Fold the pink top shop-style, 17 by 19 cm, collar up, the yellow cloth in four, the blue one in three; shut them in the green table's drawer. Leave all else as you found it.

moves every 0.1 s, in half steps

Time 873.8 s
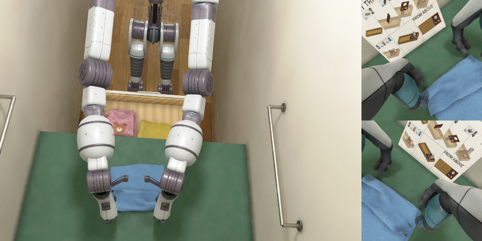C562 R464879339499595532513532406037t521529653i530587655m506587654e442800456 L518879341500595532508468594038t522471653i530413654m506413654e551806456

R504504502488500500500t500492500i500508500m500507500 L502504506490500500500
R504502502488498500500 L502500506488498500500t500502500
R506504502486498499500 L502502506486498499500
R506510502486500499500 L502508508486500501500
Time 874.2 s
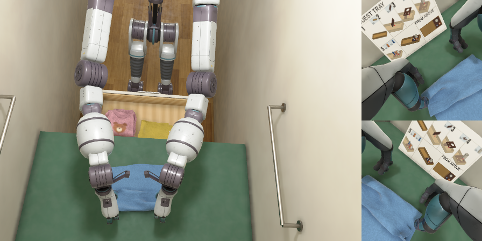C562 R465880339498597523514523404051t521522653i530594655m506594654e436810461 L518880342500597523507477597042t521473653i530411654m506411654e557815461

R506516504484500497500 L502512508486498501500
R506514502482498497500 L502512506484498499500e529536527
R502518502482498499500 L500514506484498499500
R504520502484500499500 L502514506484500499500
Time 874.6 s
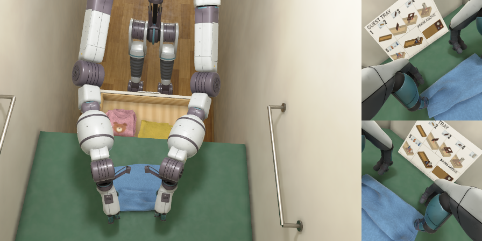C562 R466882339499599512515512402052t521522653i530594655m506594654e431819468 L518882342500599513506487599042t521473653i530411654m506411654e563824468

R502524504484500499500 L500518506484500499500
R500522504484498499500e479530525 L502518504486498499500
R500520502488498498500e483520517 L500520504490498502500
R500522500494500498500 L498518502494500502500
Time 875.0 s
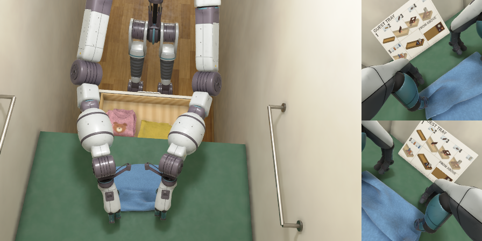C562 R466887339500600501516501401052t521522653i530594655m506594654e427825473 L518885343500600503505497600042t521473653i530411654m506411654e566830473

R500526500498500500500 L498526502
R502526500 L500524500
R500516500 L500516500
L500506500
